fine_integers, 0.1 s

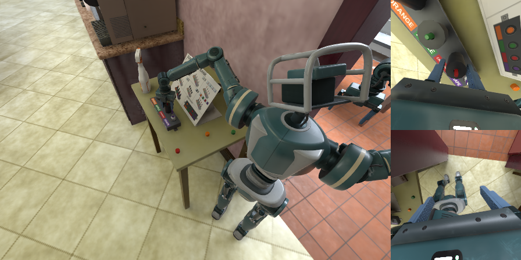R 279 -139 360, -1 0 -100, 0 -100 0, 110. L -19 668 89, 0 0 -100, 44 -90 0, 50. Base. Camera -536 -18 907, 47 41 -78, 66 -75 1
27909,-13902,35996,-31385,1,172,11000,-1861,66788,8898,-30576,-7177,-24,4959,0,0,0

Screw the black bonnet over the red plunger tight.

27907,-13906,35973,-31385,1,173,11000,-1861,66765,8878,-28053,-14115,-20,4959,-11,-2,-1
